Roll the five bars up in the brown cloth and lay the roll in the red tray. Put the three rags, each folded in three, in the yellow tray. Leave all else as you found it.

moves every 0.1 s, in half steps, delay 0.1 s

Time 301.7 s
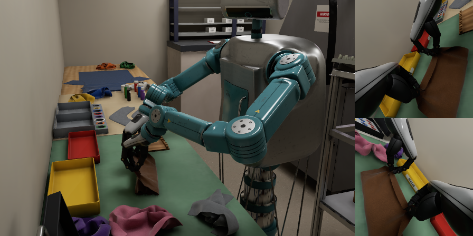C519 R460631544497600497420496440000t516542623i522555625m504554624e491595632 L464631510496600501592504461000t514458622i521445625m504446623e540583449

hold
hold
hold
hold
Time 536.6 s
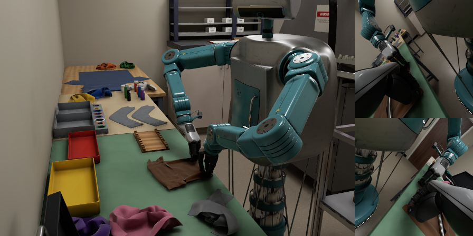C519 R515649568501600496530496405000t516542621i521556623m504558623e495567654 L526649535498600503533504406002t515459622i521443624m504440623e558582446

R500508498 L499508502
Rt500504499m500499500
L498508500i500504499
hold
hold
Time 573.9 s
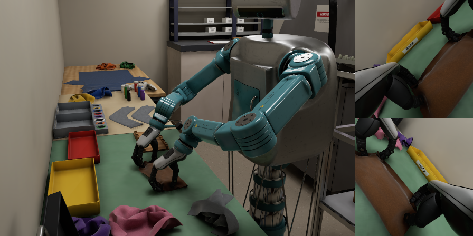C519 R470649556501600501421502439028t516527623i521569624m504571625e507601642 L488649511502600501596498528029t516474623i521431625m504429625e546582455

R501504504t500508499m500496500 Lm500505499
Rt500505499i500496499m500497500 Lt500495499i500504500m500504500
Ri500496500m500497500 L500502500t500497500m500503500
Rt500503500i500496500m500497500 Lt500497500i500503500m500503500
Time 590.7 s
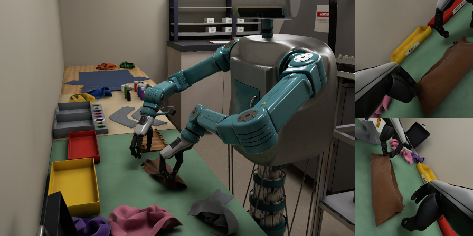C519 R466639559499600498449498414053t515513624i521580625m504581625e503589650 L494640513503600501596497528000t516456622i517442625m504448623e546579453

R512502491501532498500i500502500
R512504491501532498500t500498500i500502500m500502500
R510510491503528497500
R508516492501522498500
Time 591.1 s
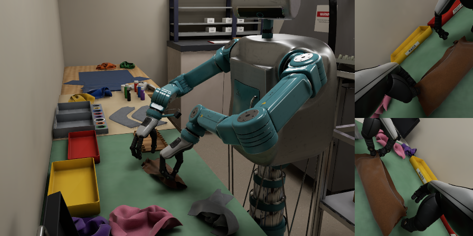C519 R469639557500600500430500429057t515511624i521583625m504583625e504594646 L494640513503600501596497528000t516456622i517442625m504448623e546579453

R505522497502512500500
R504524499502506500500
R502520500
R500512498
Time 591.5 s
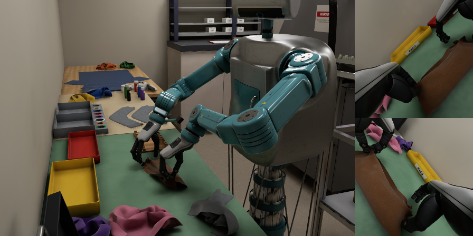C519 R470644556501600501422501437058t515510624i521584625m504584625e505597643 L494640513503600501596497528000t516456622i517442625m504448623e546579453

R500506500
hold
R500500500
hold
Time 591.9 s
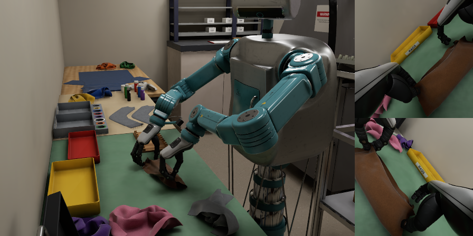C519 R470645556501600501422502437059t515510624i521584625m504584625e506598643 L494640513503600501596497528000t516456622i517442625m504448623e546579453

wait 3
R500502500
R502506500
R501508498i500499500m500499500
R501510498
R501512498t501501500
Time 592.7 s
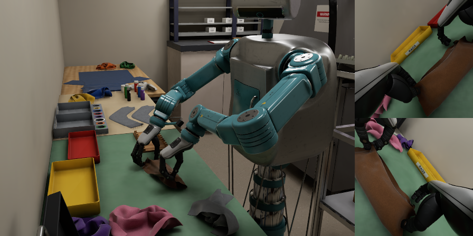C519 R471646556501600501422502437058t515510624i521584625m504584625e506598643 L494640513503600501596497528000t516456622i517442625m504448623e546579453

R501512498
R501510498e498498500
hold
hold
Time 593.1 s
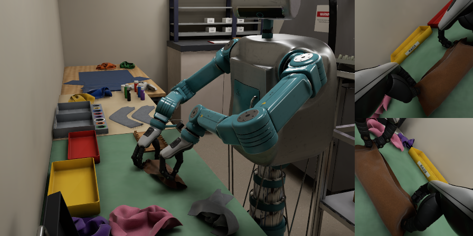C519 R471649555501600501422502437057t515511624i521583625m504583625e506599642 L494640513503600501596497528000t516456622i517442625m504448623e546579453

hold
R500502502500502500500t500503500i500498500
R501502504500504500500t500509500i500494500m500497500
R503502505500506500500t501515499i500491500m500495500
R503502505500506500500t501517498i500490499m500494499
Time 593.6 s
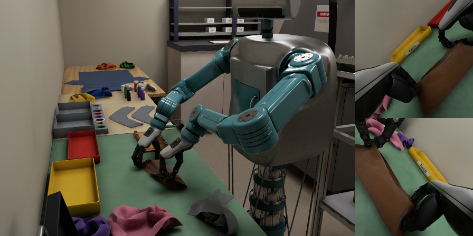C519 R471649556501600501421502438054t515513624i521581625m504582625e506599642 L494640513503600501596497528000t516456622i517442625m504448623e546579453

R503502503500506500500t501515498i500490499m500493499
R501502504500506502500t500511498i500491498m500493499
R501502504499504502500t500508499i500493499m500493500
R503500503498506500500m500494500
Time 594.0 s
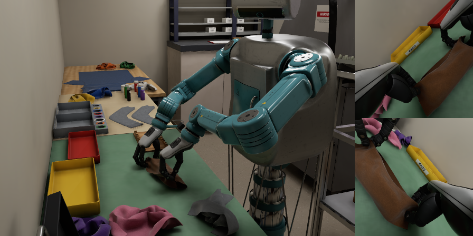C519 R472649557501600501419502442026t516530622i521568624m504574624e507600642 L494640513503600501596497528000t516456622i517442625m504448623e546579453

R503500503500506500500t500502500
R502500501500506500500i500499500m500497500
R503500503500506500500t499499501i500500501
R503500503500504500500i500499501
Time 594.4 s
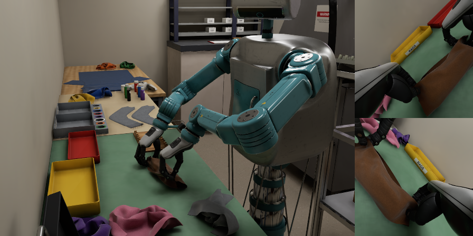C519 R472649558501600501416501445017t517534622i521564624m504568624e507600643 L494640513503600501596497528000t516456622i517442625m504448623e546579453

Rt500503500i500496500m500497500
R500502502t500506499i500495499m500496500
R503502503t500507498i500494498m500496499
Rt500507498i500495498m500496499
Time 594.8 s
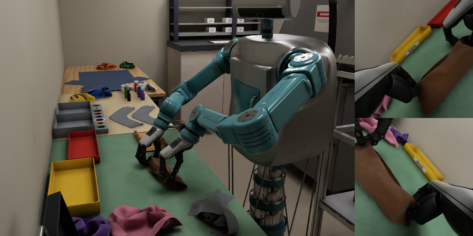C519 R473649558501600501415501447012t516536622i521561624m504565624e508601643 L494640513503600501596497528000t516456622i517442625m504448623e546579453

R502500501t500506498i500496499
R502500501m500498500
R503500503499500502500t500504499i500497500m500498500
Rt500504499i499496499m500498500
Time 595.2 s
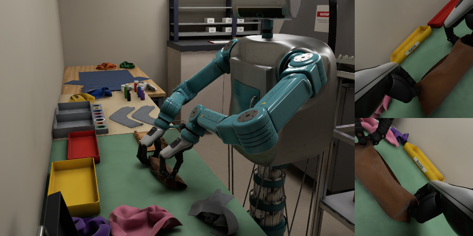C519 R473649559501600501415501447003t516542621i521558623m504561623e508601644 L494640513503600501596497528000t516456622i517442625m504448623e546579453

R502500501m500498500
R502500501t500505499i500495499m500498500
Ri500495499m500498500
R501502504i500494499m500498500
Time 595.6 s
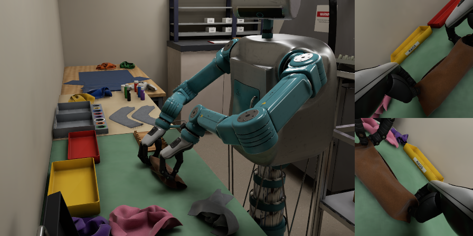C519 R474649559500600500415500447001t516542621i521558624m504559623e509601644 L494640513503600501596497528000t516456622i517442625m504448623e546579453

Rt501506498m500498500
Ri500493498m500498500
R502500500t501507498m500498500
hold
Ri499493497m500498499
Rt501508497i499492497m500497499
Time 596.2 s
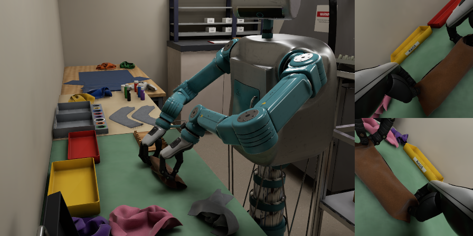C519 R474649559500600500415500447000t516543622i521558624m504557624e509601645 L494640513503600501596497528000t516456622i517442625m504448623e546579453

Rt501511496i499490497m500496499
Rt503520491i499483493m500493497
Rt503523489i499481492m501493497
Rm501493496
Rt503523488i498480491m501493497
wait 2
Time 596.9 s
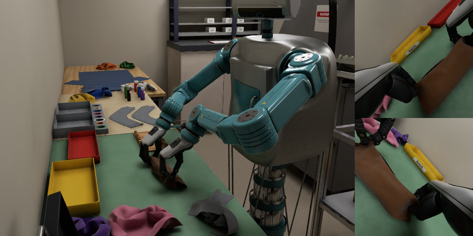C519 R474649559500600500415500447000t516545621i524556625m505555623e509601645 L494640513503600501596497528000t516456622i517442625m504448623e546579453

Ri494482492m500492497
hold
hold
Rt503523489i492485493
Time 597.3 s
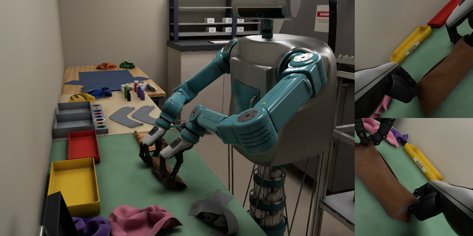C519 R474649559500600500415500447000t516546621i528553624m504554624e509601645 L494640513503600501596497528000t516456622i517442625m504448623e546579453

hold
Ri493484493m501491496
Rt506522488i496481491
Ri497479490m501489494
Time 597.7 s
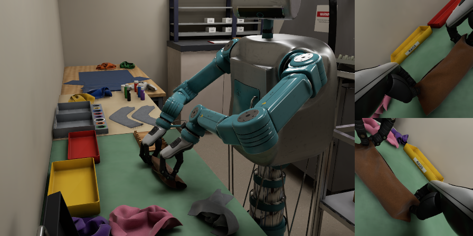C519 R474649559500600500415500447000t512547621i522555625m504556625e509601645 L494640513503600501596497528000t516456622i517442625m504448623e546579453

Rm501488494
Ri496480491
hold
hold
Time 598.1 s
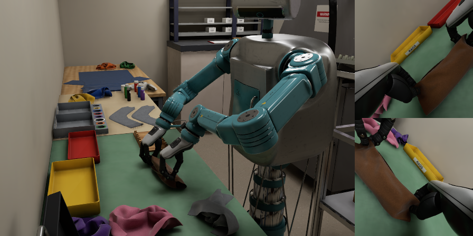C519 R474649559500600500415500447000t513547621i523555625m504556626e509601645 L494640513503600501596497528000t516456622i517442625m504448623e546579453

Rt506523488i497480490
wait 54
R499500502
R500498502 L500498500
R500494502 L502496501
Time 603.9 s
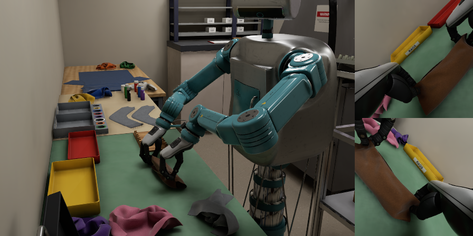C519 R474648559500600500415500447000t512547621i523555625m504556626e509601645 L494640513503600501596497528000t516456622i517442625m504448623e546579453

R502490501 L502496501
R502488501 L502496501
R502488501 L504496499
R502488501 L504496499
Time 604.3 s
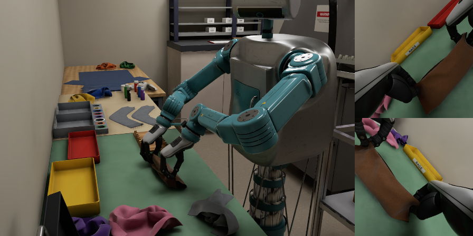C519 R475646560500600500415500447000t512547621i523555625m504556626e509600645 L495639513503600501596497528000t516456622i517442625m504448623e546579453

R504488501 L502496501
R504488501 L502494501
R504488501 L504494501
R504488501 L504496501
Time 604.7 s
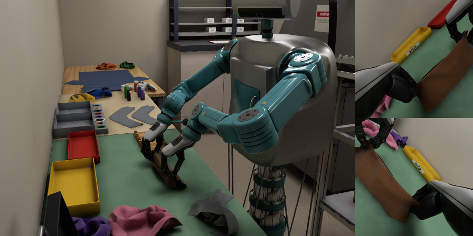C519 R476644560500600500415500447000t512547621i523555625m504556626e508600646 L495638513503600501596497528000t517456622i517442625m504448623e546578453

R504488501 L502496501
R502488501 L502496501
R502488501 L504496501
R502488501 L504496501
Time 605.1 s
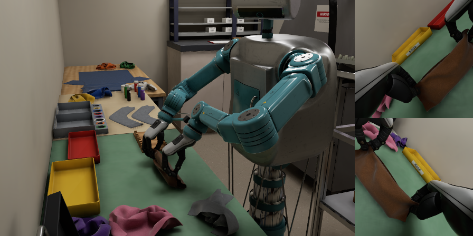C519 R477642560500600500415500447000t512547621i523555625m504556626e508599646 L496637513503600501596497528000t517456622i517442625m504448623e546578452

R502492501 L502496500
R500496502
hold
hold
hold
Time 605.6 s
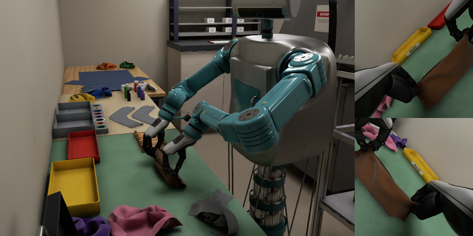C519 R477641560500600500415500447000t512547621i523555625m504556626e508599646 L496637513503600501596497528000t517456622i517442625m504448623e546578452

hold
hold
hold
hold
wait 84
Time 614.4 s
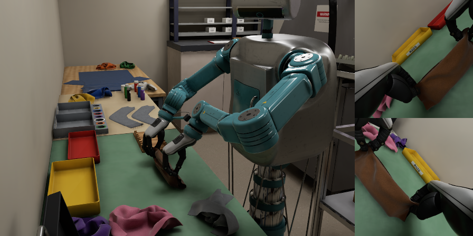C519 R477641560500600500415500447000t512547621i523555625m504556626e508599646 L496637513503600501596497528000t517456622i517442625m504448623e546578452

hold
R500494502 L500496500
R502492501 L502494501
R502492501 L502494501
R502490501 L502494501
R502490501 L502492500
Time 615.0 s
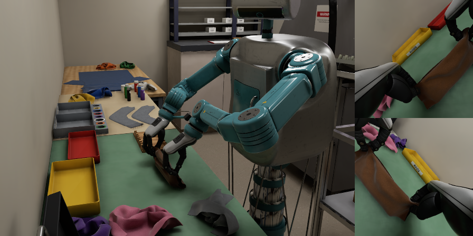C519 R477640560500600500415500447000t512547621i523555625m504556626e508599646 L497636513503600501596497528000t517456622i517442625m504448623e546578452

R502490501 L502492500
R502490501 L502492500
R502490501 L502492500
R502490501 L502492500
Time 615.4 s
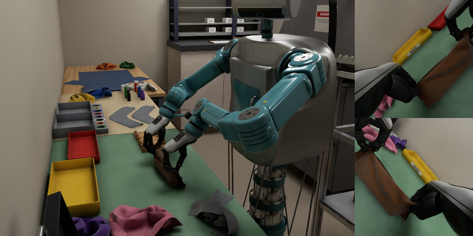C519 R478638561500600500415500447000t512547621i523555625m504556626e507598647 L497635514503600501596497528000t517456622i517442625m504448623e546577452

R502490501 L502492501
R500492502
L500496500
hold
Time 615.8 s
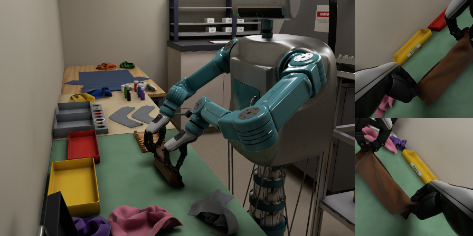C519 R478637561500600500415500447000t512547621i523555625m504556626e507598647 L497634514503600501596497528000t517456622i517442625m504448623e546577452

hold
hold
hold
hold
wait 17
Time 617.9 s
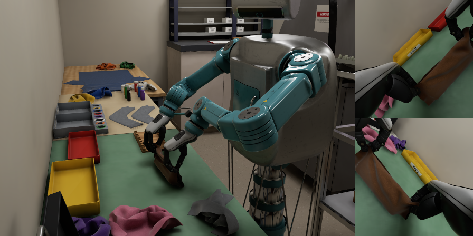C519 R478637561500600500415500447000t512547621i523555625m504556626e507598647 L497634514503600501596497528000t517456622i517442625m504448623e546577452

hold
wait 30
R502494500 L500496500
R502492500 L500494500
R500492502 L502492500
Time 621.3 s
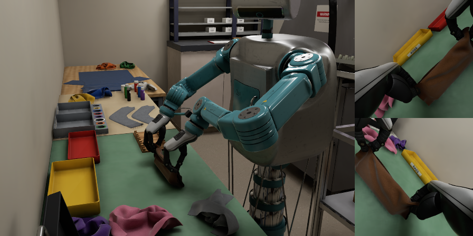C519 R478637561500600500415500447000t512547621i523555625m504556626e507598647 L497634514503600501596497528000t517456622i517442625m504448623e546577452

R500490502 L502490500
R500490502 L500488500
R502490500 L500488500
R502490500 L502488500
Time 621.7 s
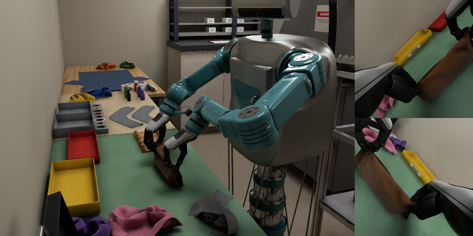C519 R478635561500600500415500447000t512547621i523555625m504556626e507598647 L497633514503600501596497528000t517456622i517442625m504448623e546576452

R502488501 L502488500
R500488502 L500488500
R500490502 L500490500
R502492500 L502490500
